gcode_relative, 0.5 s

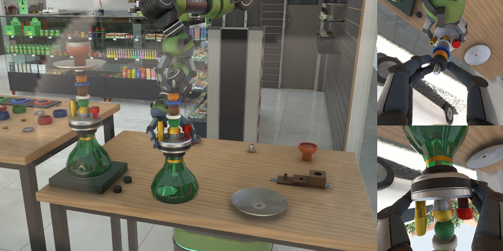R 682 -40 876, 64 45 -62, -57 82 0, 94, tips 0 -54 145, 12 58 146, -12 57 146. L 682 -33 1041, 22 -3 -98, -48 87 -14, 26, tips 0 21 145, 12 -25 147, -12 -20 146. Base. Camera 1701 315 1277, -91 -27 -31, -29 96 0

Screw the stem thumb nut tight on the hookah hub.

T1 G91 G1 X0.0 Y0.0 Z0.0 A0.0 B0.0 C0.0 S79.1
T2 G91 G1 X0.9 Y0.8 Z0.2 A0.0 B-0.2 C-48.0 S7.6
T2 M100 (thumb) 0.0 -10.6 -4.8
T2 M100 (index) 0.0 11.6 -2.9
T2 M100 (middle) 0.0 8.1 -3.6
